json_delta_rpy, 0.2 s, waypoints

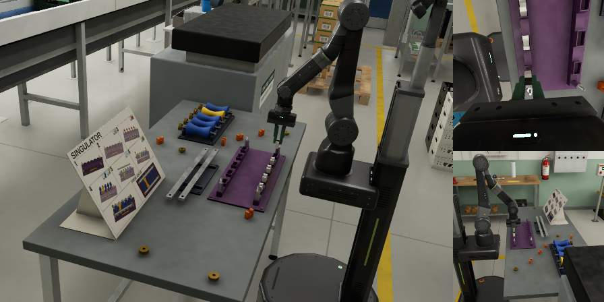R 296 9 108, 0 12 -99, 100 0 0, 13. Base. Camera 82 1790 916, 21 -87 -44, -96 -28 9

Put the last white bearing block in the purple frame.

{"arm": {"position": {"x": 0.2, "y": 0.0, "z": -22.7}, "rotation": {"roll": 0.0, "pitch": 0.1, "yaw": 0.0}, "grip": 0.00}}
